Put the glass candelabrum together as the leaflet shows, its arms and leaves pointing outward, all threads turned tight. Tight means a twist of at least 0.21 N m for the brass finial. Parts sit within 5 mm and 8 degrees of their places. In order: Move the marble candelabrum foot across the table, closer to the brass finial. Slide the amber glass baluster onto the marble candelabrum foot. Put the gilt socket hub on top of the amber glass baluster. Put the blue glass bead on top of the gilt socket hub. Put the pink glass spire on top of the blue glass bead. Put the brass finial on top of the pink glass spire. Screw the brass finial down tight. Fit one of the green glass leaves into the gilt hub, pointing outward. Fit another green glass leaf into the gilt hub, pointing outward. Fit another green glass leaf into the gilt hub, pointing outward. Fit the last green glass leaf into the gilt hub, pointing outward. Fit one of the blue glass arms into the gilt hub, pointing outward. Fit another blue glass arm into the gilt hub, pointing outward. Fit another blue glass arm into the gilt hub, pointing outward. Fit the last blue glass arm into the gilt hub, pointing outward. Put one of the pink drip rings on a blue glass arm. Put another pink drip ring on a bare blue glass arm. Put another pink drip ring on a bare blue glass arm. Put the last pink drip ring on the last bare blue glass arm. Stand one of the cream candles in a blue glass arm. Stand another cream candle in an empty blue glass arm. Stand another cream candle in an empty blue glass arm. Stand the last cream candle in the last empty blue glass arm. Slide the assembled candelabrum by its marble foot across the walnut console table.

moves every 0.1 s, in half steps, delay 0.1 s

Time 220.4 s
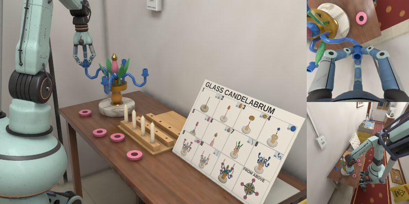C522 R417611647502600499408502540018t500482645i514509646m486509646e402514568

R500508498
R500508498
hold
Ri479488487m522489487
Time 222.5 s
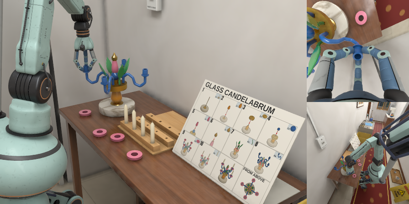C522 R418616646500600500408500540025t500479646i517511647m484511646e402515570

Rt500491501i510505500m490505500
Ri507503501m493503501
hold
hold
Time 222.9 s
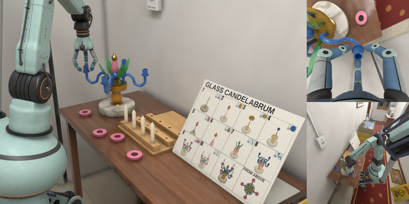C522 R418616646501600500408500540044t500470646i526515647m475515646e402515570

R500476500
R500450498
R499436488500502500500
R500438474
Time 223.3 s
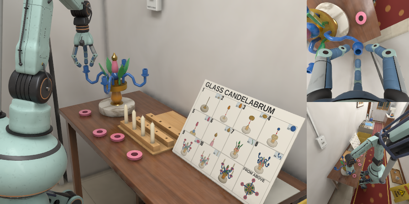C522 R418609646501600500408500540044t500470647i526515647m474515647e402514568

R499458444498504500500
R496484414498506500500t500494500i505503500m495503500
R495512404500508500500t500484500i514508500m486508500
R496538412500510500500
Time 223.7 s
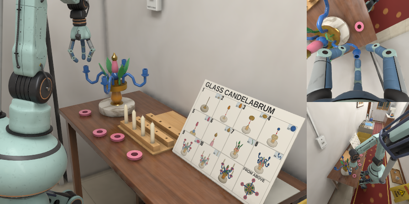C522 R417603629501600500410500544055t500464647i531518647m470518647e397511550

R496566436498510500500
R498586458498508500500
R498598474498508500500
R498600480500508500500
